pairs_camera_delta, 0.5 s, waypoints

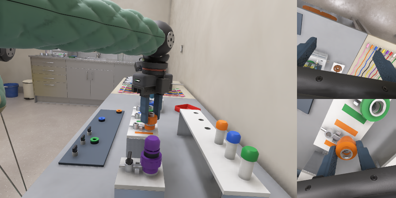R 6 50 510, -7 96 26, 71 -13 69, 37. L -300 -358 1113, -7 96 26, -13 -27 95, 110. Base. Camera 335, 7 -96 -26

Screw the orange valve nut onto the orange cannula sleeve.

R: position x=+0 y=+0 z=+0 rotation rx=-4.2 ry=+58.5 rz=+15.7 grip=-10 | L: position x=+0 y=+0 z=+0 | base forward=+0 left=+0 turn_left=+0.0
